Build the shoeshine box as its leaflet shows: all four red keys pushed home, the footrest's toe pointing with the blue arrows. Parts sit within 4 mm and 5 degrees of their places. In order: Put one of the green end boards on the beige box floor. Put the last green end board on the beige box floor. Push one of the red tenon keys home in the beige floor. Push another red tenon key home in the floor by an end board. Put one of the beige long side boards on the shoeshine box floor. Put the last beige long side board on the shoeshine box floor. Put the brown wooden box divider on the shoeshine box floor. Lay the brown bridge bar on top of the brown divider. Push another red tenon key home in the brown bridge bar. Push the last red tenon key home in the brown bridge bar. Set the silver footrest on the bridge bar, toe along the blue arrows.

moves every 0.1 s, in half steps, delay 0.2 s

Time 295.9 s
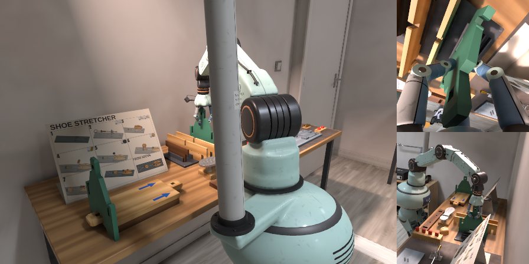C517 R503584573500600500574500568016t500480647i509507648m485509647e521496491

R500498500t500527484i476482478m525485481
R500482500t500525486i477483479m522485482
R500466500
R500462500
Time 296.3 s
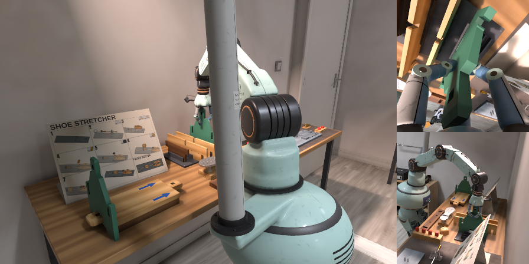C517 R503583573500600500574500568007t500482646i504506644m493506643e521495491

R500464500
R500478500
R500492500
hold
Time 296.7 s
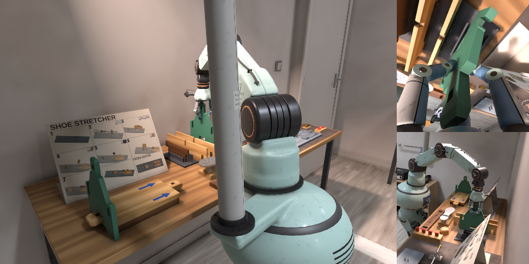C517 R503576573500600501574500568007t500482646i504506644m493506643e521493490

hold
R507476480
R512452458
R515432435
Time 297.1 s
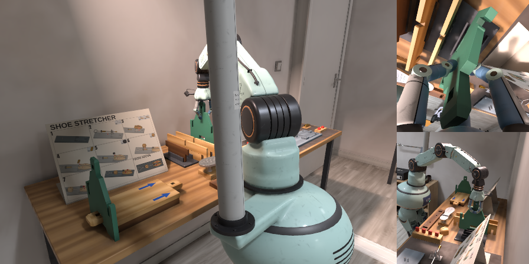C517 R503574572500600500574500568007t500482646i504506644m493506643e521490489

R513428417
R504438402
R492456393
R481476386497500499500
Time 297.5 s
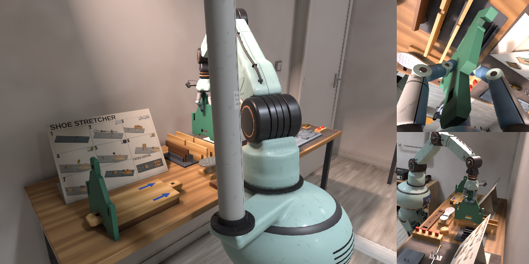C517 R506560555500600501574499568007t500482646i504506644m493506643e523470473

R472492384496500500500
R467504387497498502500
R465510388497498502500
R464516386497498502500
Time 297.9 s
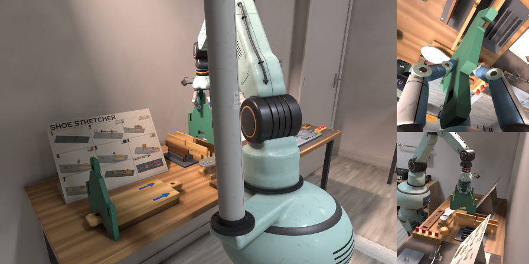C517 R500558530499600501573500568007t500482646i503506644m493506643e523456455

R465520388497498502500
R465524391
R466528392496500500500
R468538396
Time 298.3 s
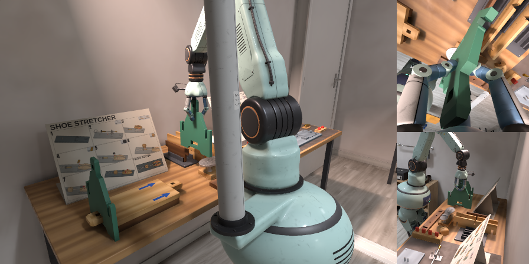C517 R492562506498600500572502569007t500482646i503506644m493506643e524450441

R469548402498500501500
R473560411
R476568421
R481560441
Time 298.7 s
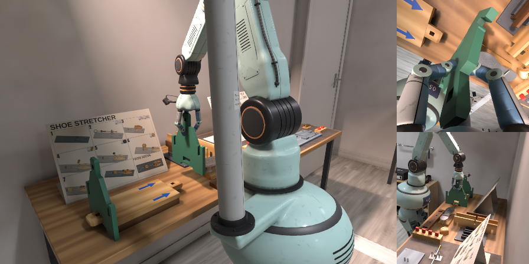C517 R485573484498600499572502569007t500482646i503506644m493506643e522448435

R489544462
R496524481
hold
hold
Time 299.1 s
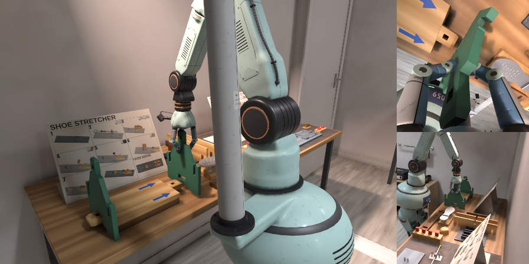C517 R482584474498600498572503569007t500482646i503506644m493506643e517450437

hold
R489508493
R479516485499498498500
R473512479
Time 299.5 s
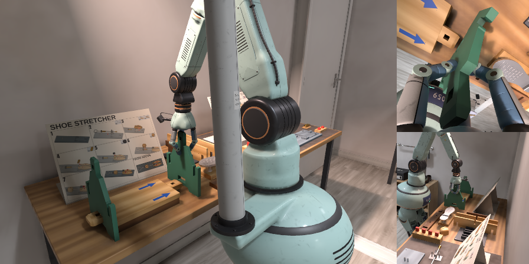C517 R481584474498600498572503569007t500482646i503506644m493506643e517450437

R472504477
R474498476
R473498474
R473498474
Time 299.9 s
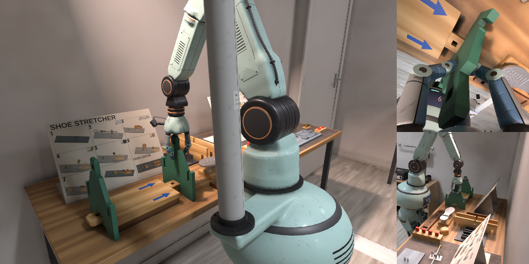C517 R475586469499600498572502570007t500482646i503506644m493506643e513451437

R475498478
R485498486
hold
hold
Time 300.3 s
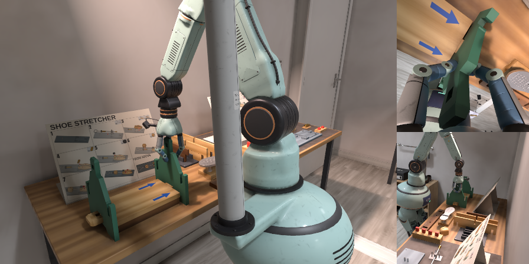C517 R470586464499600498572502570007t500482646i503506644m493506643e511451435

hold
R500500500t500513494i488490491m512492492
Rt500499500i499500500m501500500
Rt500498500i502501500m498501500
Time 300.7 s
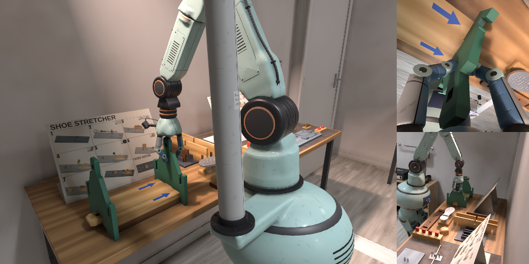C517 R470586464498600498572503570007t500482646i503506644m493506643e511451435

Rt500496500i503502500m497502500
Rt500491500i514507501m491505501
Rt500490499i515506501m489505502
Rt500495500i515505502m489505503
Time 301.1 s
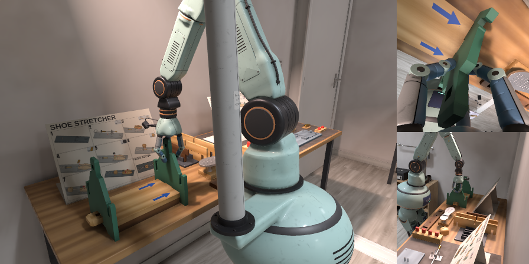C517 R470586464498600498572503570016t500477647i508509644m489508643e511451435

Rt500501500
R500482500m496502501
R500450500
R500424500t500502500i498498500m502498500
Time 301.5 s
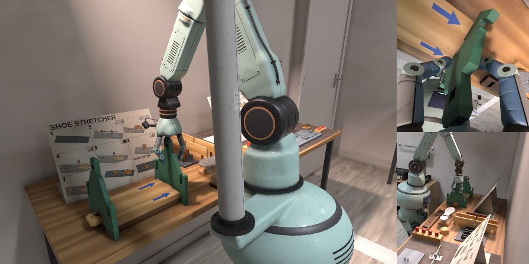C517 R470585464498600498572503570036t500473647i522514646m479513646e512451435

R502410499500504500500t500508497i490493496m510493496
R510412505501516502500t500503499i497497499m503498499
R531424516504532502500t500510497i489493495m511494495
R556450532505550504500t500499501i500500501m500500501
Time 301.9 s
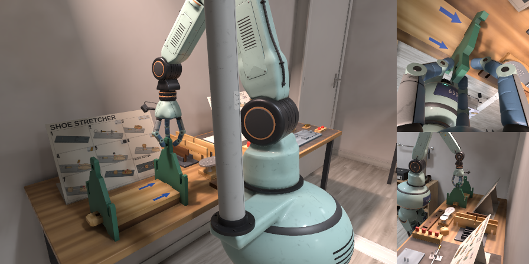C517 R471566464497600499575503566023t500478645i516509644m484509644e525445425

R580478548505564509500t500505499i493496498m507496498
R595502557504574511500t500496502i506504503m493504503
R599518560504578511500
R594524556504576511500i507504503m493504503
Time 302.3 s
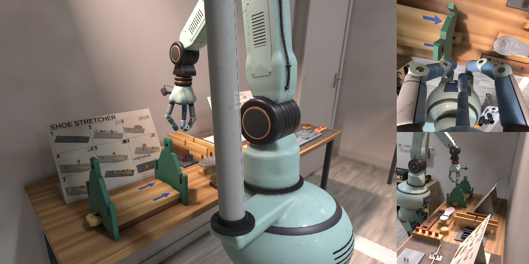C517 R487560474491600504596508526016t500481645i513507644m488507644e535443417

R591528555504576514500
R588530554503576517500
R588530554501576518500
R586530554500576519500
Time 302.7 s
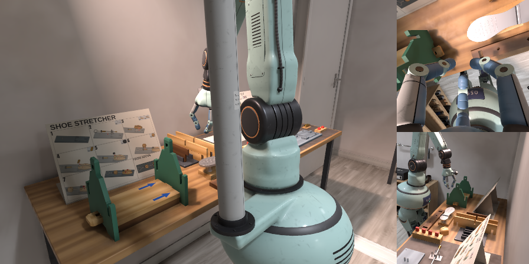C517 R507565486484598513593519469029t500478646i519511647m481511647e535443418

R586532554498574520500
R587534555497574523500
R588536554494574525500
R591538555492574526500
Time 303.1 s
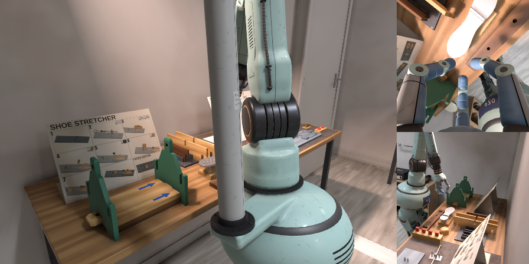C517 R526572498477595522558531425029t500478646i519511647m481511647e535445429

R589538556493572527500
R592540557491572528500
R596542559490570529500
R600546561489568532500
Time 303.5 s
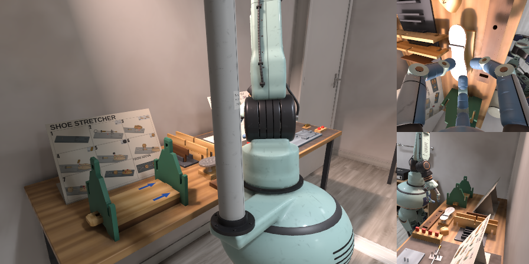C517 R545580510471591530503532405029t500478646i519511647m481511647e544450446

R601550560489566532500
R601552560488562531500
R601554560488558531500
R591550555489550528500
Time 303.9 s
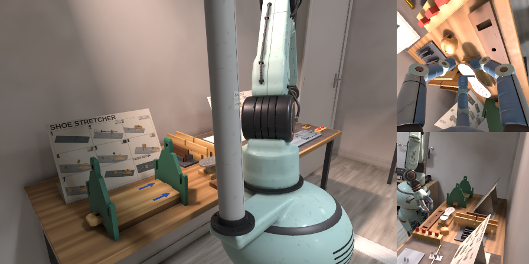C517 R567590523465586537452517414029t500478646i519511647m481511647e561461463

R571540541491540524500
R543526525493526516500
R518512510497512507500
hold
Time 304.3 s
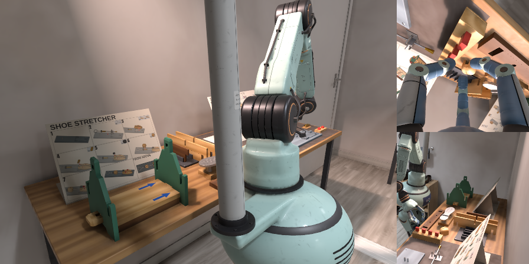C517 R582599532461582541427500432029t500478646i519511647m481511647e574473471

hold
hold
R506524499
R511546498500498500500
